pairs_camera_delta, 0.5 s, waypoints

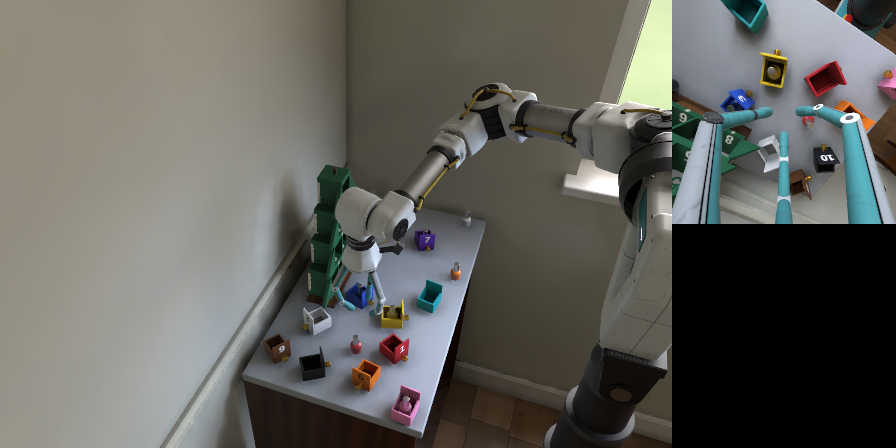R 65 187 1389, 6 74 67, -38 64 -67, 41, tips 0 -27 199, 24 14 200, -23 13 199. Base. Camera 1912, -1 -77 -64

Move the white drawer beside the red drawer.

position x=-101 y=+10 z=-9 rotation rx=+0.4 ry=-14.1 rz=-20.8 grip=+1 index index_x=+0 index_y=+0 index_z=+0 middle middle_x=+0 middle_y=+0 middle_z=+0 | base forward=+0 left=+0 turn_left=+0.0
